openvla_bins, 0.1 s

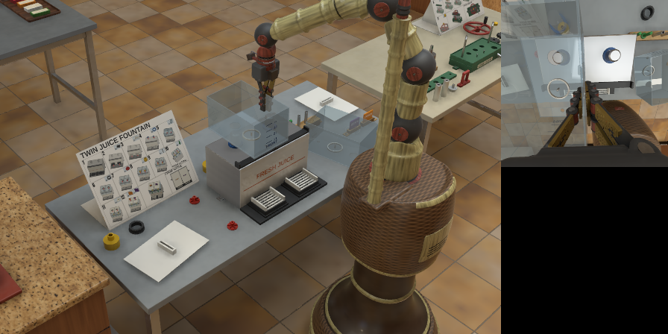R 51 -221 2357, -1 79 61, 74 -40 54, 3. Base. Camera 1616, 1 -79 -61

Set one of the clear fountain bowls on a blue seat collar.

128 128 129 128 128 128 0 128 128 128
